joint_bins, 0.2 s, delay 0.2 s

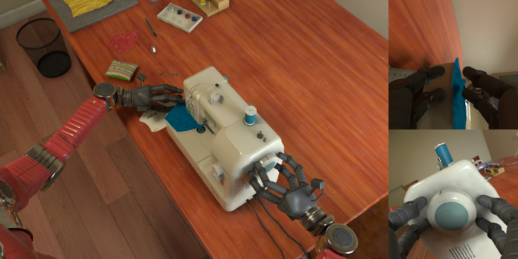R joints 60 8 -67 47 -28 58 -168, 601 136 225, -4 100 0, 91 4 -42, 70, tips 18 -44 146, 18 42 146, -18 42 146, -18 -43 146. L joints 12 35 21 54 -67 62 -109, 560 544 83, 87 -46 -17, 5 -26 96, 24, tips 18 20 146, 18 -20 146, -18 -20 147, -18 21 147. Torso joints 466. Camera 255 -187 1098, 24 49 -84, 86 -51 -6

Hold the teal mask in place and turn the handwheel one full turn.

127 131 128 131 128 128 128 146 128 128 128 128 128 128 128 128 128 128 128 128 130 130 128 123 129 131 125 49 128 128 128 128 128 128 128 128 128 128 128 128 128
